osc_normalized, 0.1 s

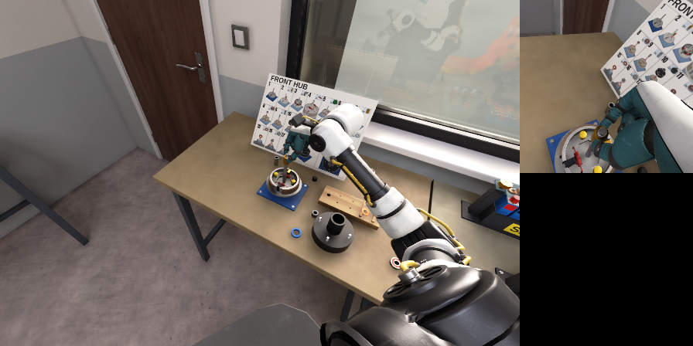R 498 -362 170, 7 34 -94, 97 -24 -1, 7, tips 15 31 125, 15 62 125, 7 44 69, -9 41 61, -21 40 56. Base. Head -27 46. Camera 68 -42 653, 61 -31 -73, -45 -89 0

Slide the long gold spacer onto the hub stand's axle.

[-0.004, 0.003, -0.092, 0.000, 0.000, 0.000, 1.00, 0.000, 0.000, 0.000, 0.000, 0.000, 0.000, 0.000, 0.000, 0.000, 0.000, 0.000, 0.000, 0.000, 0.000, 0.000, 0.000, 0.000, 0.000, 0.000, 0.000]
